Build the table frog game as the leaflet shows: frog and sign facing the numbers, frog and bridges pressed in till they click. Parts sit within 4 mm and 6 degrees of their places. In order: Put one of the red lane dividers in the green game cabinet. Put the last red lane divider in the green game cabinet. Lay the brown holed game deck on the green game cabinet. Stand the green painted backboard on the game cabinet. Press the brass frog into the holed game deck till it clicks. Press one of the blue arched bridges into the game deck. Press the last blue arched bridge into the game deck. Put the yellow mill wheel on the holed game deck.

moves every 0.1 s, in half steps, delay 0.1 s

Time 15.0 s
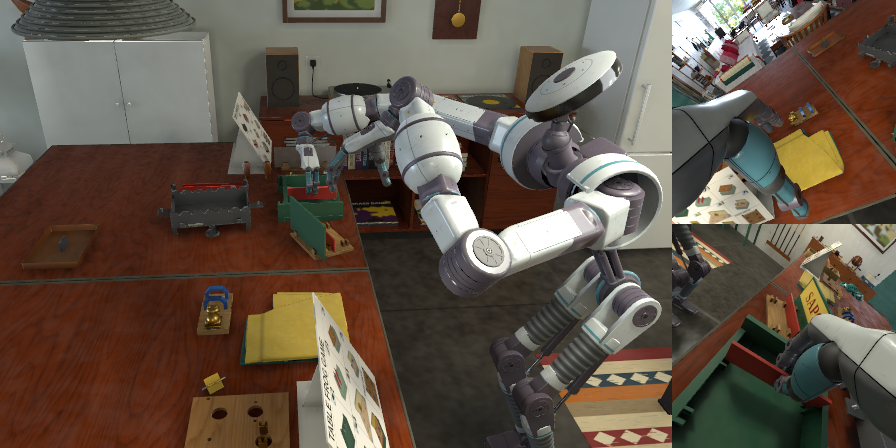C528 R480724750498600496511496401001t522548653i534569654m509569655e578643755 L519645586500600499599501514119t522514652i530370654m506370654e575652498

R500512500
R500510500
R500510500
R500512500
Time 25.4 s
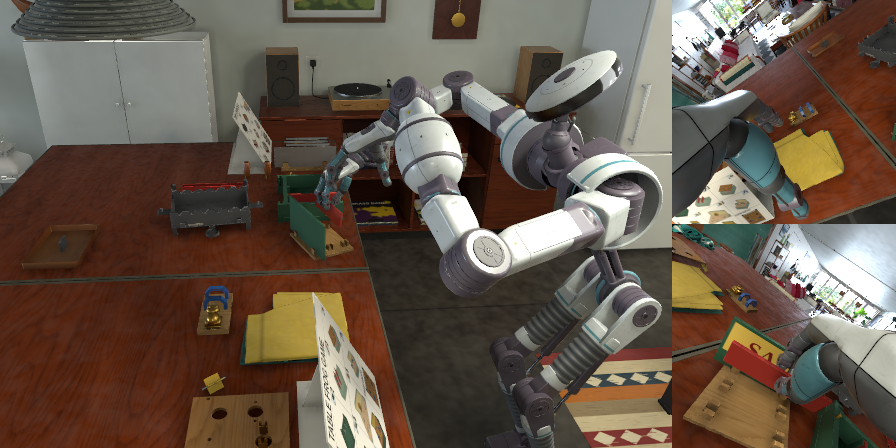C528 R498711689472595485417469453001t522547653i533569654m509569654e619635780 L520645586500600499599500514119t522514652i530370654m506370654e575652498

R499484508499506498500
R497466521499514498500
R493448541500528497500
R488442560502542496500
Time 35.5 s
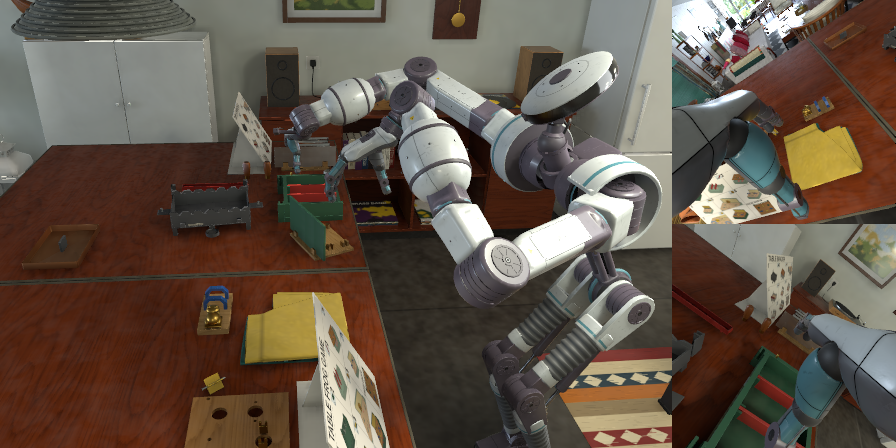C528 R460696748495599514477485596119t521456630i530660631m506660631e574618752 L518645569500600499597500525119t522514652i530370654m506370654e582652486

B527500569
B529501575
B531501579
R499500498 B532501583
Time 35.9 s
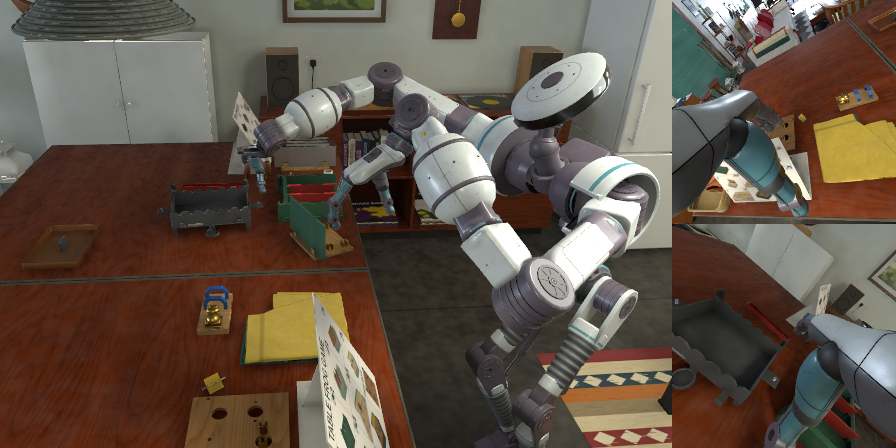C528 R429696700493599513459485590119t521456630i530660631m506660631e540618726 L520645536500600499590500543119t522514652i530370654m506370654e599652467

B533501586
B534501587
B534500586
B533500584
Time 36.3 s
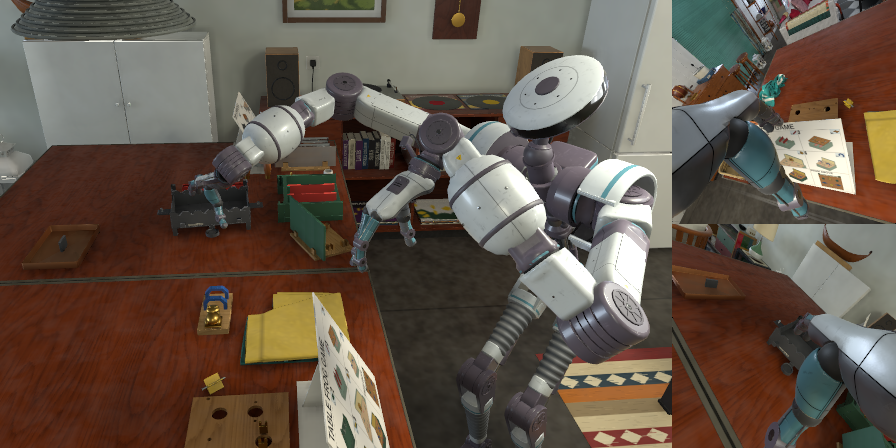C528 R403696633490599511439485578119t521456630i530660631m506660631e506618685 L532645495500600500578500563119t522514652i530370654m506370654e625652447

B531501581
B530501577
B528501572
B526500566
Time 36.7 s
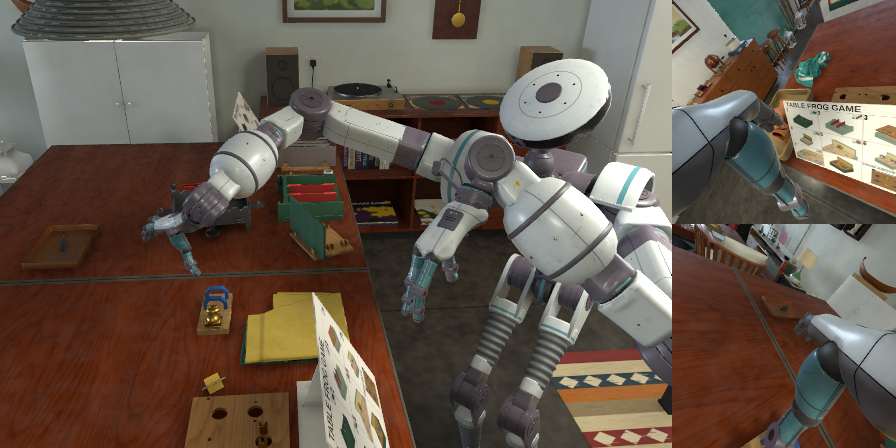C528 R395697573488599509424485563119t521456630i530660631m506660631e483618639 L549645464500600500563500578119t522514652i530370654m506370654e653652435

B523500558
B519499550
B516500541
B512500532
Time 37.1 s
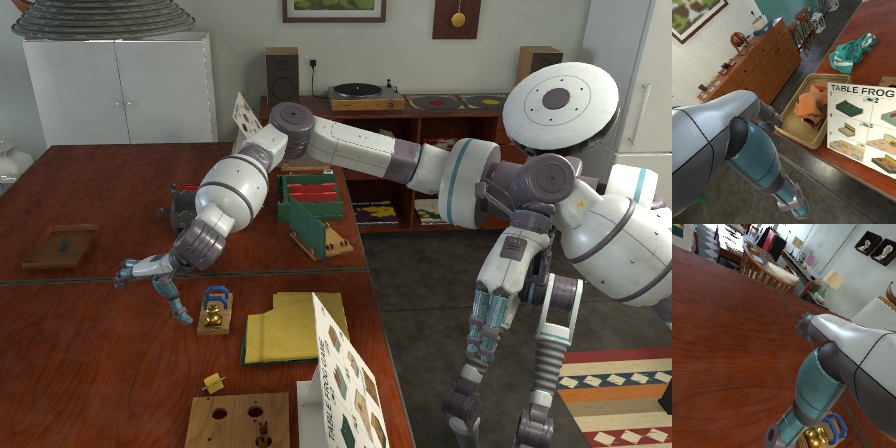C528 R399696514486599507413485547119t521456630i530660631m506660631e473618602 L571645437500600500547500588119t522514652i530370654m506370654e676652430

B509500522
B504499512
hold
hold
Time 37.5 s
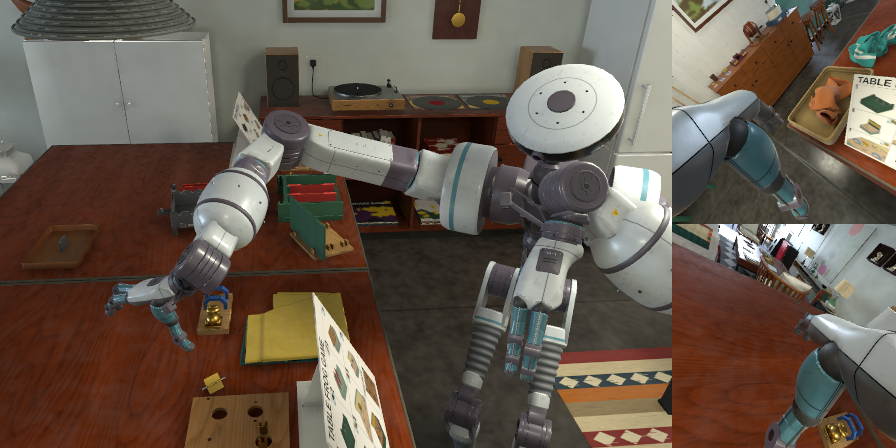C528 R404696494486599506410484541119t521456630i530660631m506660631e471618587 L581645429500600500540500591119t522514652i530370654m506370654e685652430

hold
hold
hold
L500502497
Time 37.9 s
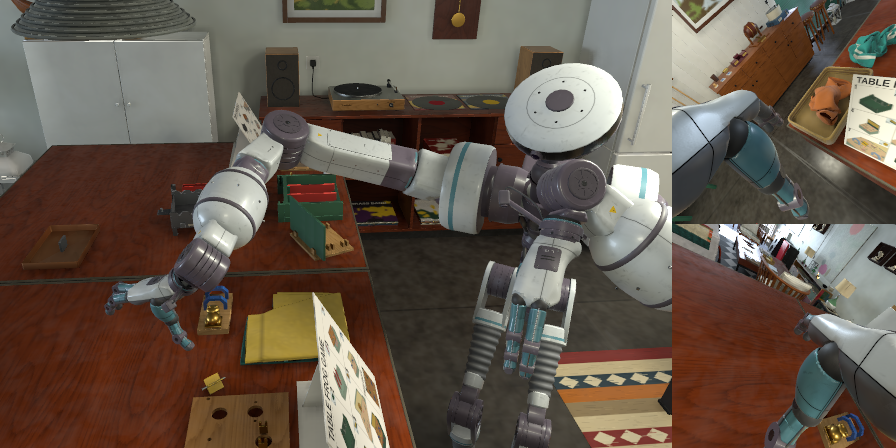C528 R403696495486599505410485541119t521456630i530660631m506660631e470618587 L580645430500600500540500591119t522514652i530370654m506370654e685652430

hold
hold
hold
hold
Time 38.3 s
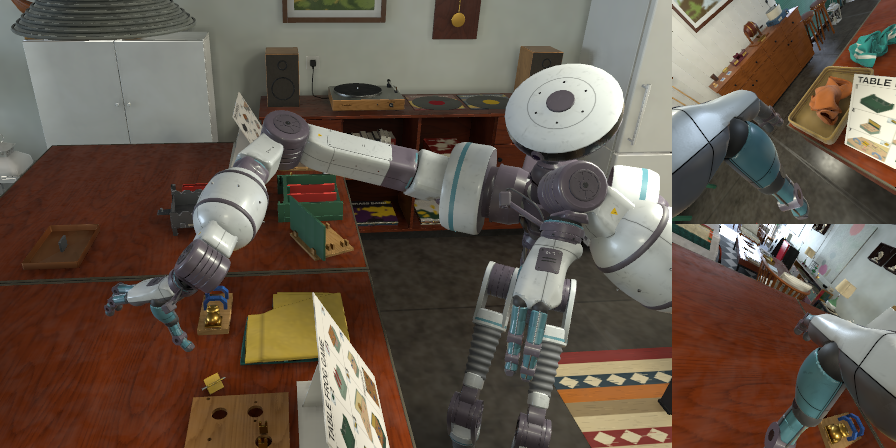C528 R403696494486599506410485541119t521456630i530660631m506660631e470618587 L580645430500600500540500591119t522514652i530370654m506370654e685652430

R511498491500496500500t501502502i500497503m500498502
R523498480499492498500t501506504i500493506m500495505
R541508465499484496500t500508509i500490509m500491509
R555524453498480494500t500511509i500494505m500490509
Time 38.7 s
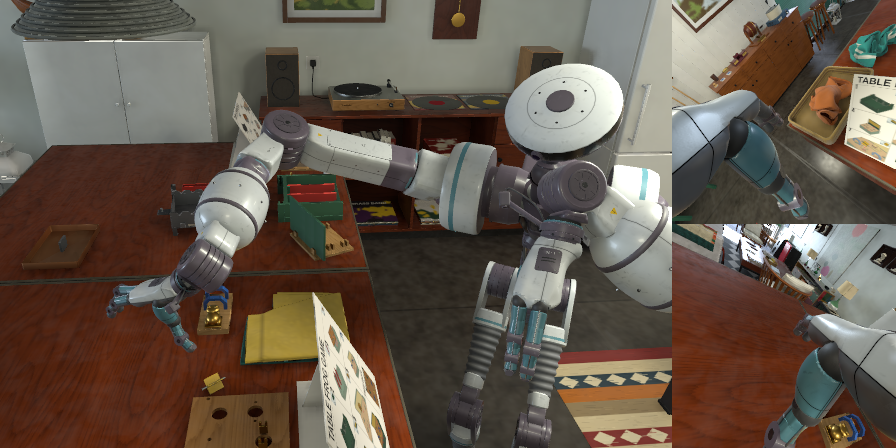C528 R405696493486599505409485539119t521458632i530657634m506658634e471618587 L580645430500600500540500591119t522514652i530370654m506370654e685652430

R568542441498474491500t500504505i500495505m500495505
R577554434498470491500t500503502i500496503m500496503
R584562428498468491500i500496503
R585564427498468491500t500502501
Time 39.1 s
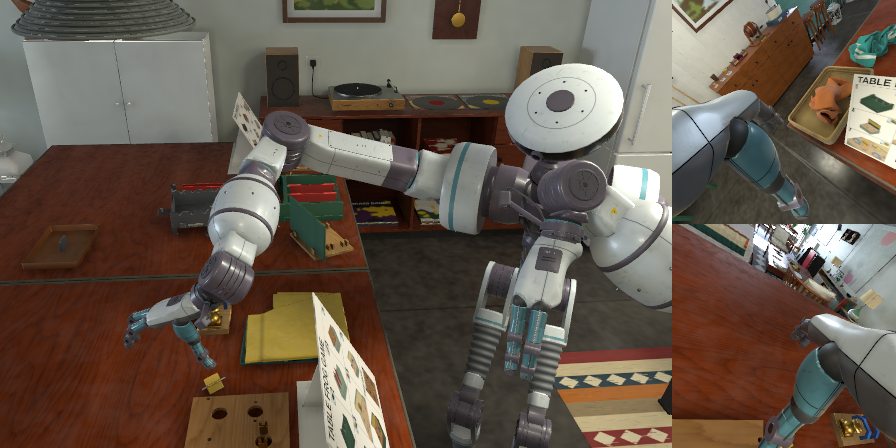C528 R419703481490600502403490522119t522466640i529649641m506650642e471618583 L580645430500600500540500591119t522514652i530370654m506370654e685652430

R581564428498470489500t500502501m500499501
R576564432499470490500t500498499i500499501
R565562444498474491500t500502501i500496502m500497501
R553556454498480494500t500501500i501500500m500499500e500522469
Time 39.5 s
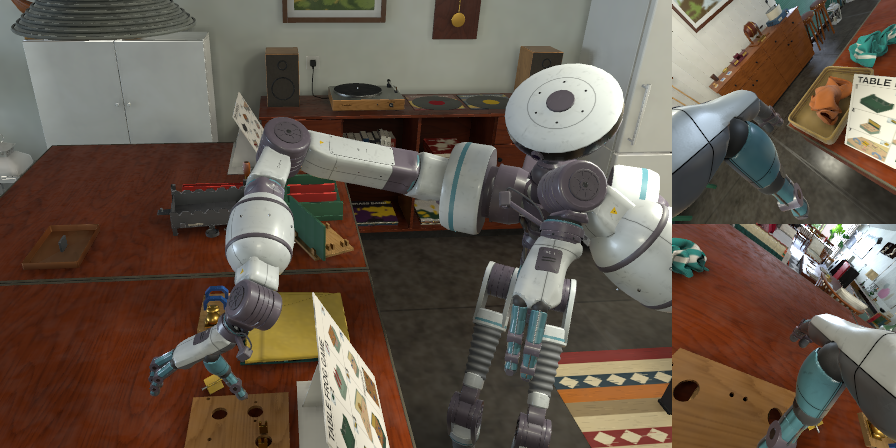C528 R436717467496600501400496501119t522468641i529647642m506648643e472619574 L580645430500600500540500592119t522514652i530370654m506370654e685652430

R533544471499488496500t500503501i500499500m500499500
R520534483499492496500t500499500i500502499m500501500
R508520493t500499500m500501500
hold
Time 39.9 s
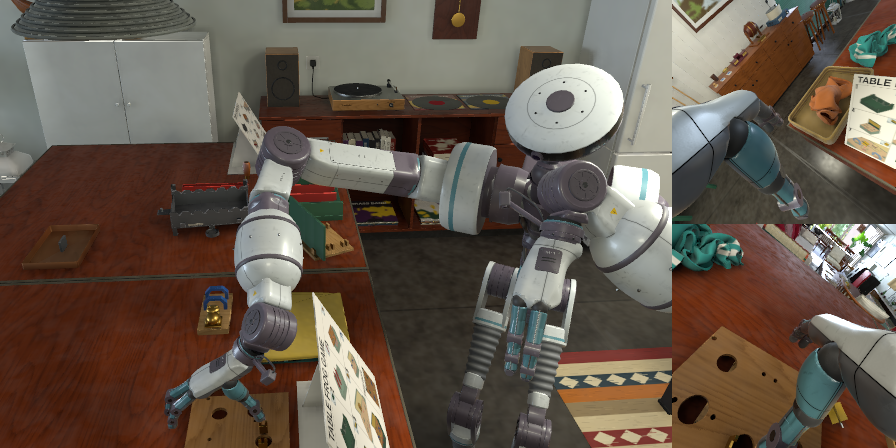C528 R444726460499600501400499490119t522470642i530645643m506646644e472622568 L580645430500600500540500591119t522514652i530370654m506370654e685652430

hold
hold
R499512498
R499526498
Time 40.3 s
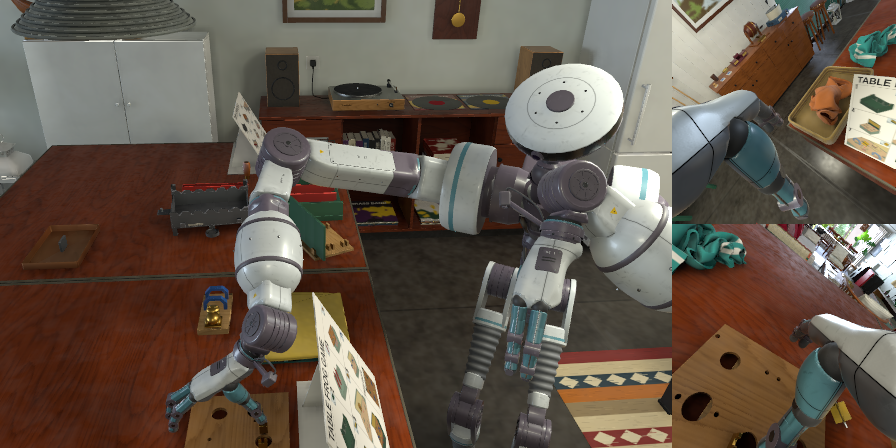C528 R445727460500600500401500490119t522469642i530646643m506647644e472623568 L580645430500600500540500591119t522514652i530370654m506370654e685652430

R499542498
R499548498
R499548498
R500544500
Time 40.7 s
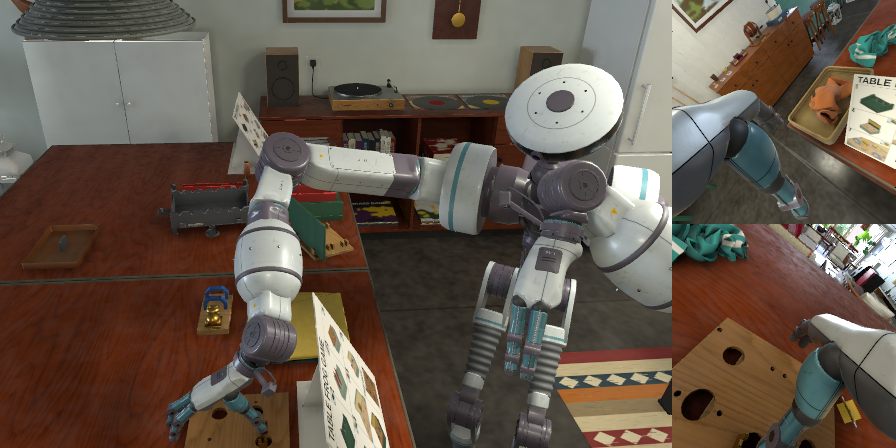C528 R444734460500600500401500490119t522469642i530646643m506647644e472626565 L580645430500600500540500591119t522514652i530370654m506370654e685652430

R500536500498500501500
R501530502
R500516500
hold
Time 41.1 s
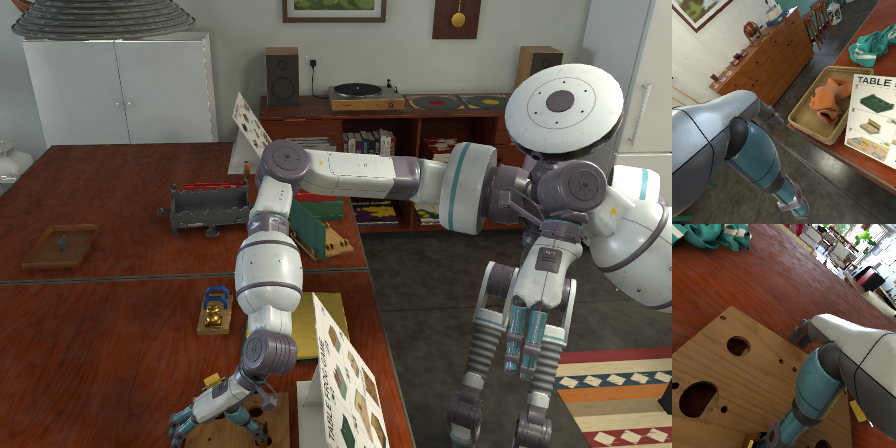C528 R444742460500600500401500490119t522469642i530646643m506647644e472629563 L580645430500600500540500591119t522514652i530370654m506370654e685652430

hold
hold
Rt500504502i500497502m500497502
Rt500505503i500496504m500495504
hold
